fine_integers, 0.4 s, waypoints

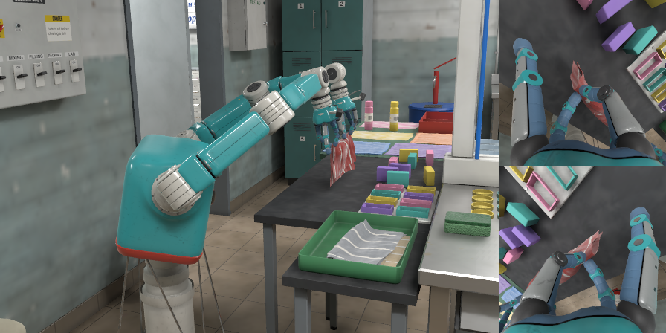R 555 32 162, 28 -1 -96, -87 42 -26, 0, tips 0 -2 121, 79 0 120, 0 11 121, -79 0 120. L 652 219 162, 23 -10 -97, 87 -43 25, 1, tips 0 2 122, 83 0 119, 0 -12 121, -79 0 121. Base. Camera 186 -1631 509, 6 97 -24, 100 -7 -3
55529,3158,16230,-15528,24480,-2343,24,0,-226,12083,7939,0,12034,0,1138,12084,-7935,0,12023,65167,21908,16240,24804,15419,2119,66,0,232,12151,8284,0,11886,0,-1174,12099,-7862,0,12055,0,0,0

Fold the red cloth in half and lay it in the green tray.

58018,-178,18073,-16510,23037,-3319,0,0,-34,11973,8002,0,11959,0,863,11967,-7936,0,12038,65188,18834,18108,23377,16405,3113,0,0,24,12006,8683,0,11589,0,-771,11896,-7914,0,12010,13,0,0
